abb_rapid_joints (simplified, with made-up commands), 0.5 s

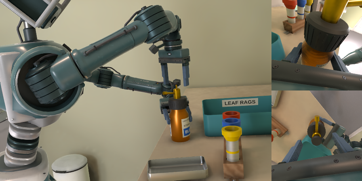R joints 112 8 -106 72 -65 86 35, 508 -5 1044, 0 1 -100, -42 91 0, 84. L joints 67 26 -83 63 -34 64 -93, 507 -8 900, -24 -91 -35, -97 25 1, 72. Torso joints 377. Base. Camera 15 -1061 1280, 29 93 -21, 94 -32 -11
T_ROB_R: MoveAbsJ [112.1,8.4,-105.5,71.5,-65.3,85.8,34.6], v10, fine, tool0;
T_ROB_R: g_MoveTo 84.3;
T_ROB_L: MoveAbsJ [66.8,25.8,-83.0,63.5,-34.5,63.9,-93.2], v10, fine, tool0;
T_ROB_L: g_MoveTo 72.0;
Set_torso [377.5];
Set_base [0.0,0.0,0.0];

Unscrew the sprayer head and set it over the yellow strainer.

T_ROB_R: MoveAbsJ [115.0,7.1,-112.2,71.9,-60.0,81.3,79.4], v60, fine, tool0;
T_ROB_L: MoveAbsJ [66.9,25.8,-83.0,63.6,-34.5,63.9,-93.1], v10, fine, tool0;
T_ROB_L: g_MoveTo 62.4;
Set_torso [376.3];
Set_base [0.0,0.1,0.0];
